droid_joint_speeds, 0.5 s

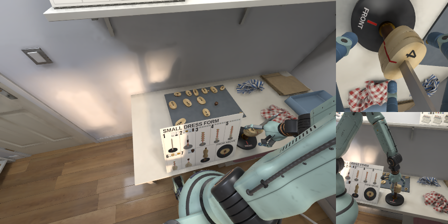R joints 71 20 131 56 28 -112, 185 -359 135, 32 -6 -95, 94 -13 32, 108, tips 0 -62 147, 54 32 147, -54 32 147. Torso joints 285. Base. Camera 42 194 725, 55 -13 -82, -22 -97 0

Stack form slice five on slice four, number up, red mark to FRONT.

[0.21, -0.15, 0.07, -0.41, 0.10, 0.20, 0.23, 0.000, 0.000, 0.000, 0.000, 0.000, 0.000, 0.000, 0.000, 0.000, 0.000, 0.000, 0.000, 0.000]
